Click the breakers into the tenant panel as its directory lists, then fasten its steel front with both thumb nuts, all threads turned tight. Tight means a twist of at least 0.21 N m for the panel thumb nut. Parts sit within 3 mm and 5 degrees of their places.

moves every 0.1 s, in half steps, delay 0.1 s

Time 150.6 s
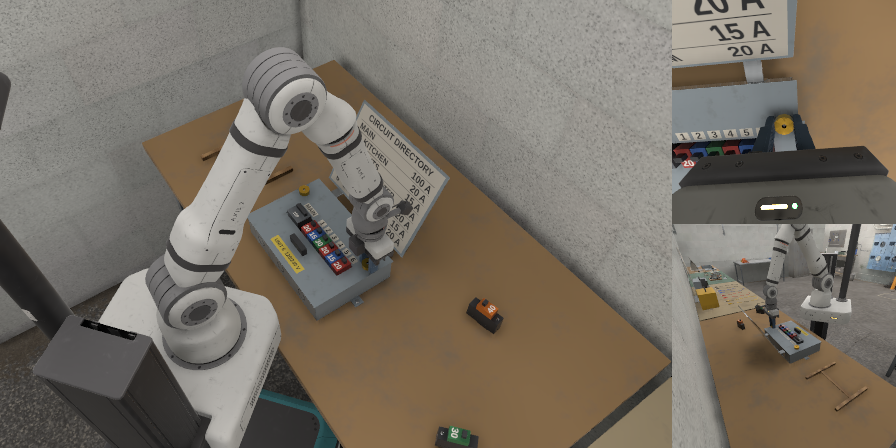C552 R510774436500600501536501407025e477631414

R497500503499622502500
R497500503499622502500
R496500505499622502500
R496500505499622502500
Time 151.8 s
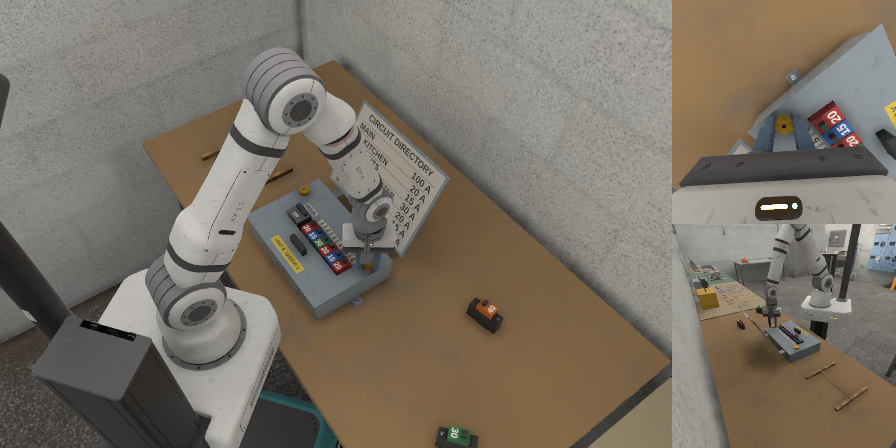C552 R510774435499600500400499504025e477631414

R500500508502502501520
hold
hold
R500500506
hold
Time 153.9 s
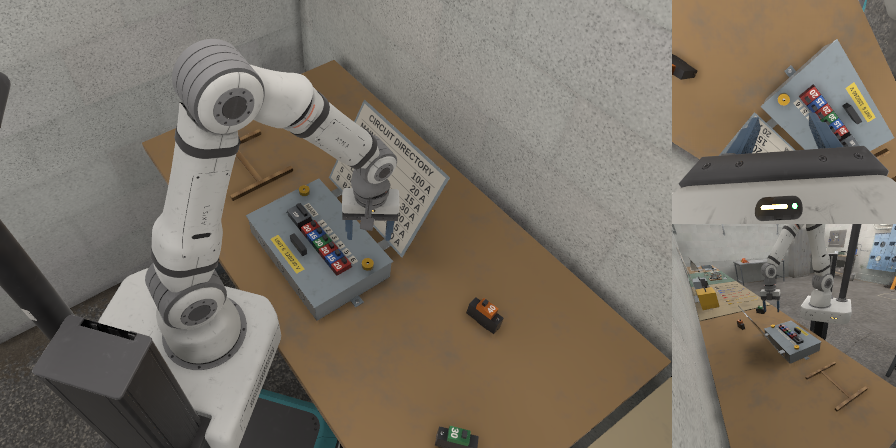C552 R510747436499600500400499504070e457619402

hold
hold
hold
hold
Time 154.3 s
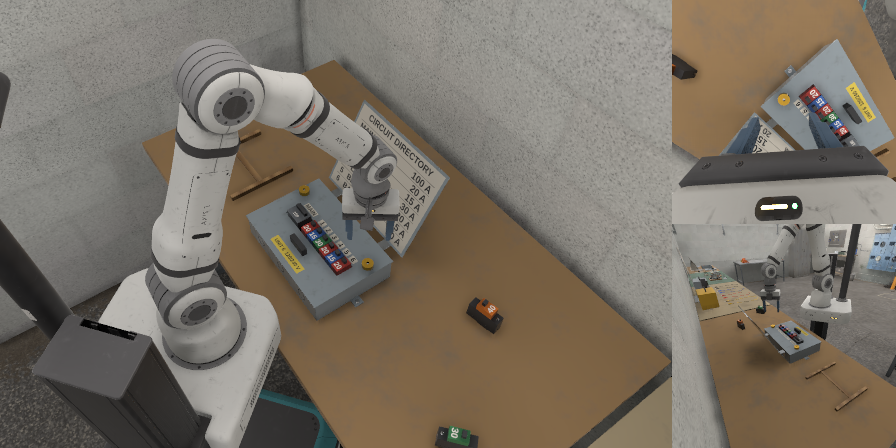C552 R510747436499600500400499504070e457619402

hold
hold
hold
hold
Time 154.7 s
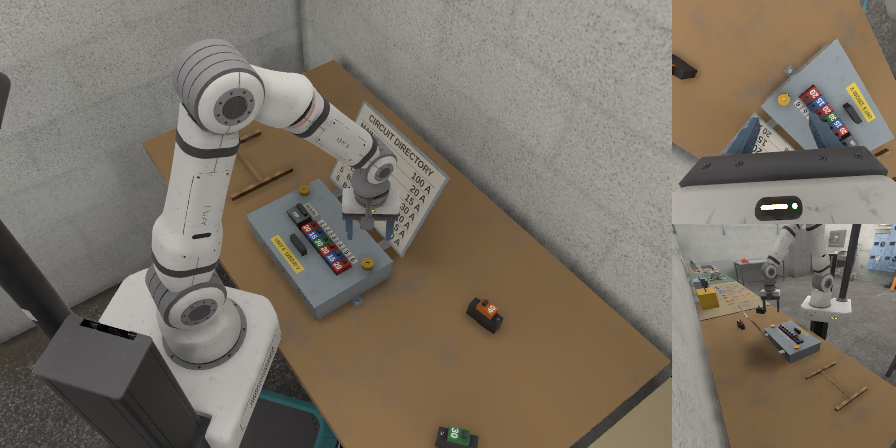C552 R510747436499600500400499504070e457619402

done
